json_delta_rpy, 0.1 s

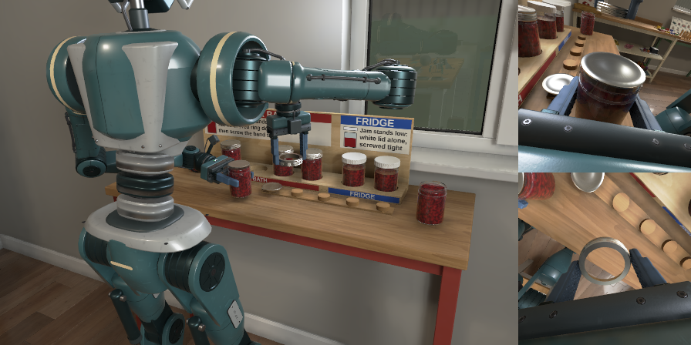R 335 -191 154, 0 -1 -100, 76 -65 1, 72. L 344 -29 63, -10 -98 -18, -100 10 0, 67. Base. Camera -659 -641 531, 82 45 -36, 47 -88 -5

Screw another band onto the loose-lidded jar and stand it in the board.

{"right": {"position": {"x": 1.8, "y": 27.2, "z": 0.3}, "rotation": {"roll": -0.2, "pitch": 0.0, "yaw": 3.5}, "grip": 0.55}, "left": {"grip": 0.52}}
